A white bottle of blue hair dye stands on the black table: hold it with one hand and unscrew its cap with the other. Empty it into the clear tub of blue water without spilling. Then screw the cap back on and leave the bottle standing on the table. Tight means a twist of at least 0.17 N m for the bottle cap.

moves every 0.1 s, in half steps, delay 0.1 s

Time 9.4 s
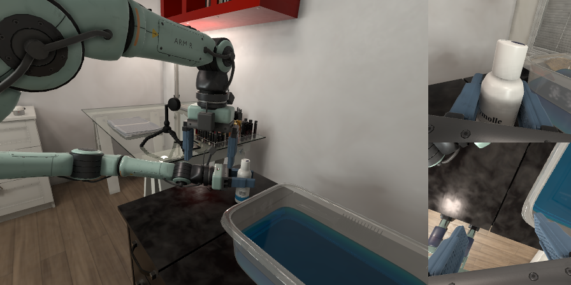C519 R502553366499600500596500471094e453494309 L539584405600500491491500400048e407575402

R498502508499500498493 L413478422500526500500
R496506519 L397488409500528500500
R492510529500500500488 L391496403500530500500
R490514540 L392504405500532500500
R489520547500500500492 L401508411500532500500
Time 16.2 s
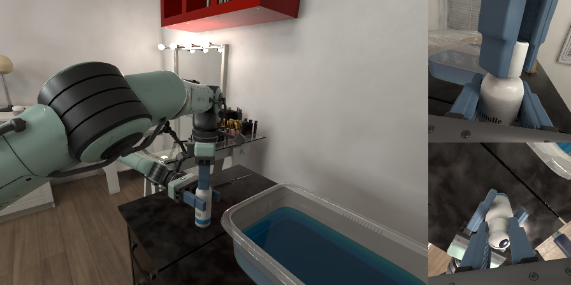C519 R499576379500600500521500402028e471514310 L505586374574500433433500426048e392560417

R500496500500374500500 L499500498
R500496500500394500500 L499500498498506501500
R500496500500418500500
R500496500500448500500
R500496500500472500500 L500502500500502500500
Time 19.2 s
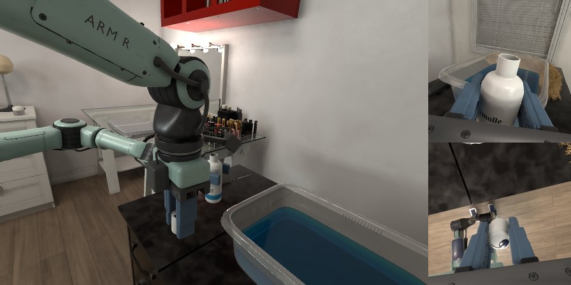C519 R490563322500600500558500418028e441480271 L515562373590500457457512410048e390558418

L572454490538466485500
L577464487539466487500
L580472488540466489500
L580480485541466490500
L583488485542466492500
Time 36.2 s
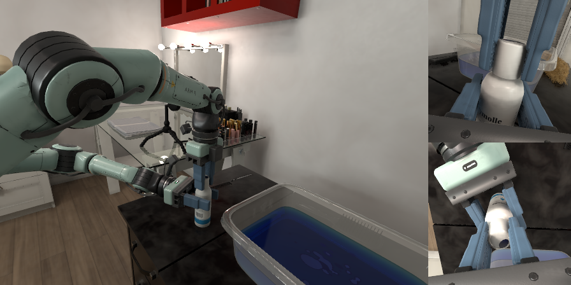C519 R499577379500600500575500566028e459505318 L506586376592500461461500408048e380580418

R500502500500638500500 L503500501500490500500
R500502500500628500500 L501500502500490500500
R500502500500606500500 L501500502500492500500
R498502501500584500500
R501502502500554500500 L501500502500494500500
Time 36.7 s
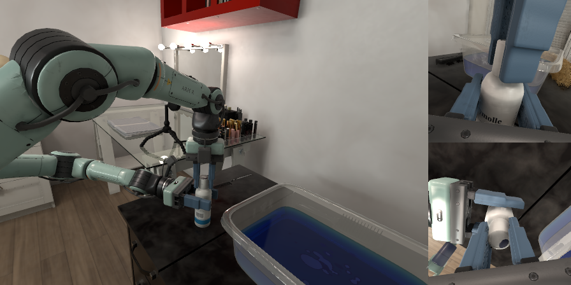C519 R499577379500600500599500487028e456504319 L506586377594500466466500406048e379585416

hold
R503502501 L501500502500496500505
hold
hold
hold
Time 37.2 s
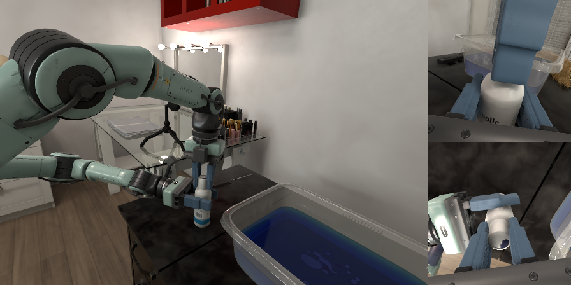C519 R499577380500600500596500471028e456504320 L507586377594500466466500406047e379585416

L501500502500496500505
hold
hold
R502502499500504500515
L501500502500494500500
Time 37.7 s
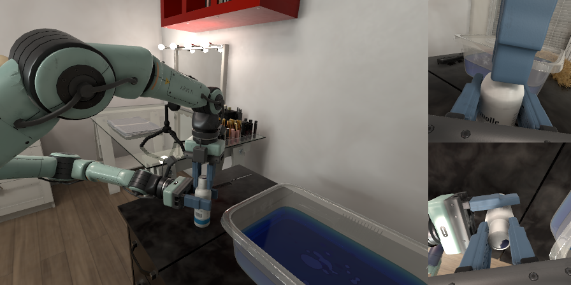C519 R499577380500600500596500471028e456504320 L507586377594500466466500406047e379585416

hold
hold
R500496500500500500509 L500500500500502500523
R500490500
R500478500500500500514 L495500503500502500540
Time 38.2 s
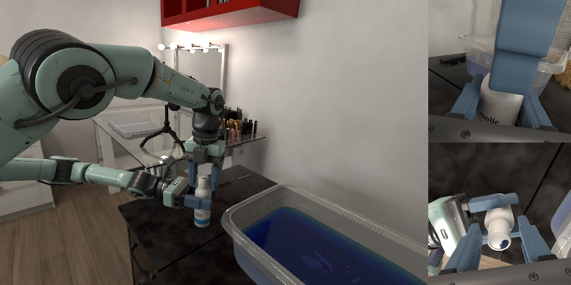C519 R499577379500600500595500469052e456504320 L507586377595500468468500405065e379587415

R500462500 L486500504500502500524
R498444497500500500519 L469498510
R494426494 L447494517
R488416489500500500509 L428486524
R481414481 L412478529
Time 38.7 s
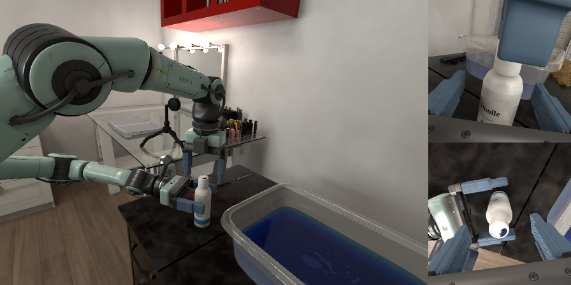C519 R499570379500600500595500469085e455502319 L503586378595500468468500405094e375586417

R478422476 L410468531
R476434473 L414464528
R477450474 L430466523
R482464478 L445470518
R486478485 L463478512
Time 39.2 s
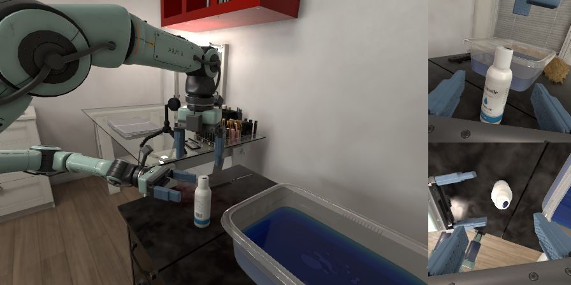C519 R495555375500600500595500469094e451495314 L487580384595500468468500405094e359581422

hold
hold
hold
hold
hold
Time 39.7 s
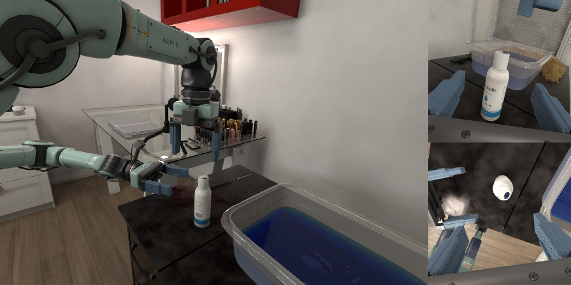C519 R493552373500600500595500469094e450493312 L482578385595500467467500405094e354578424

hold
R500500500
hold
hold
hold
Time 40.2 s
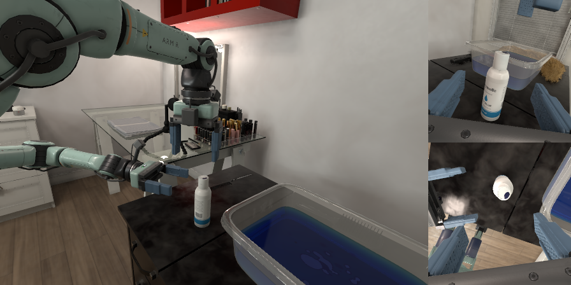C519 R493552373500600500595500469094e450493312 L482578385595500467467500405094e354578424

hold
hold
hold
hold
hold
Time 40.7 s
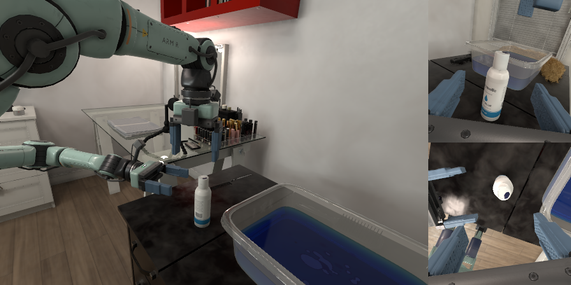C519 R493552373500600500595500469094e450493312 L482578385595500467467500405094e354578424

hold
hold
hold
hold
hold
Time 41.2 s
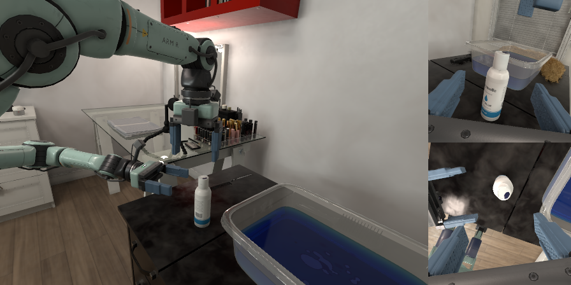C519 R493552373500600500595500469094e450493312 L482578385595500467467500405094e354578424

done
